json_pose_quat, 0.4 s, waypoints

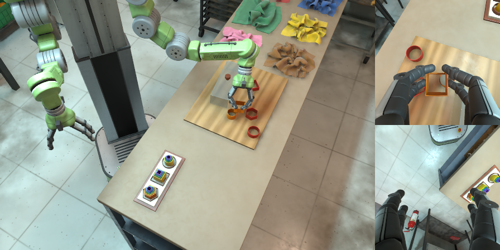R 469 -210 274, 11 0 -99, 15 99 1, 126, tips 18 -74 147, 18 74 147, -18 74 147, -18 -74 147. L 448 500 99, 46 -29 -84, -53 -85 0, 12, tips 18 15 144, 18 -12 143, -18 -30 146, -18 28 147. Base. Camera 1213 -29 1237, -54 19 -82, 37 93 -2
{"right": {"position": [0.469, -0.210, 0.274], "rotation": [0.056, 0.075, 0.996, 0.002], "gripper": 0.126, "thumb": [0.018, -0.074, 0.147], "index": [0.018, 0.074, 0.147], "middle": [-0.018, 0.074, 0.147], "ring": [-0.018, -0.074, 0.147]}, "left": {"position": [0.448, 0.500, 0.099], "rotation": [0.076, 0.922, -0.267, 0.271], "gripper": 0.012, "thumb": [0.018, 0.015, 0.144], "index": [0.018, -0.012, 0.143], "middle": [-0.018, -0.030, 0.146], "ring": [-0.018, 0.028, 0.147]}, "base": [0.000, 0.000, 0.000]}

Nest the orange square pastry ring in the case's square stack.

{"right": {"rotation": [0.056, 0.074, 0.996, 0.003]}, "left": {"position": [0.501, 0.358, 0.107], "rotation": [0.093, 0.907, -0.310, 0.270], "gripper": 0.011, "thumb": [0.018, 0.016, 0.144], "index": [0.018, -0.011, 0.143], "middle": [-0.018, -0.015, 0.143], "ring": [-0.018, 0.013, 0.142]}}
